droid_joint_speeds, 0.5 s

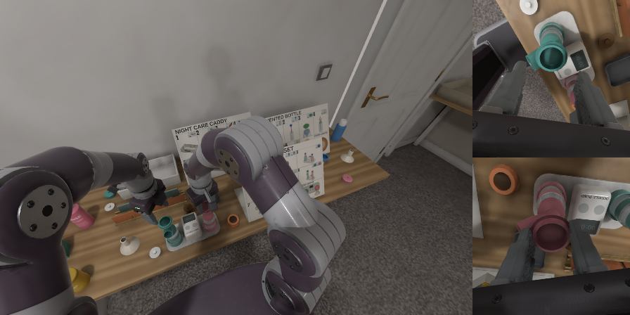R joints -21 10 32 101 -1 36 3, 395 -62 188, 3 0 -100, -31 95 -1, 42. L joints -16 12 13 111 0 45 -109, 392 92 250, 0 0 -100, 81 -58 0, 58. Torso joints 753. Base. Camera 16 -31 811, 65 -27 -71, -38 -93 0

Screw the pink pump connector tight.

[0.00, 0.03, 0.01, -0.02, -0.01, -0.02, 1.34, 0.65, 0.00, 0.01, 0.00, -0.01, 0.00, 0.01, 0.00, 0.38, -0.001, 0.000, 0.000, 0.000]
